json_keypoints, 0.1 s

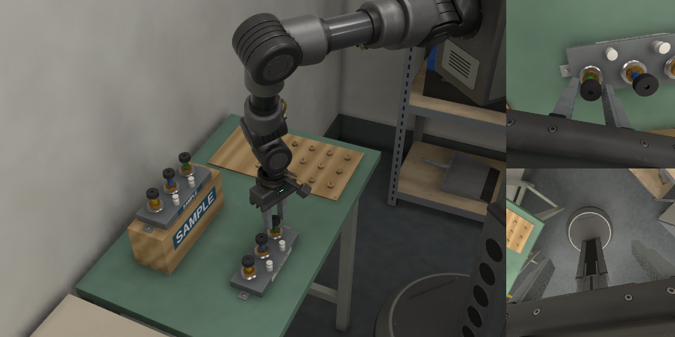R 306 -81 478, 0 0 -100, 0 -100 0, 110. L 101 603 72, 0 -1 -100, -34 94 -1, 34. Base. Camera -889 1000 1125, 72 -26 -64, -37 -93 -5
{"right": {"points": [305.7, -81.3, 598.0, 305.6, -16.4, 478.0, 305.7, -146.4, 478.0]}, "left": {"points": [101.1, 603.8, 192.1, 91.9, 628.6, 72.0, 110.5, 577.6, 72.3]}, "base": [0.0, 0.0, 0.000]}

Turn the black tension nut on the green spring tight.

{"right": {"points": [305.5, -81.2, 598.2, 305.4, -16.3, 478.1, 305.5, -146.3, 478.2]}, "left": {"points": [100.7, 604.1, 191.9, 86.6, 626.4, 71.8, 115.4, 580.4, 72.1]}}
